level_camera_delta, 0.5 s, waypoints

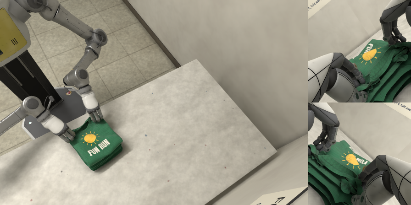R -391 1081 371, 24 96 -17, 77 -29 -57, 19, tips 15 31 134, 24 67 135, 6 67 135, -11 66 132. L -276 1081 471, 14 96 -25, -47 29 84, 16, tips 16 -34 134, 25 -67 135, 7 -67 135, -11 -67 131. Base. Camera 1165, 3 89 46, 100 -3 0

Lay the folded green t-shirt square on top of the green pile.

R491497511505500506514t499495499i500511500m500511500r500509500 L491498511507500504522t497517500i500493500m500492501r500492500 B500500500
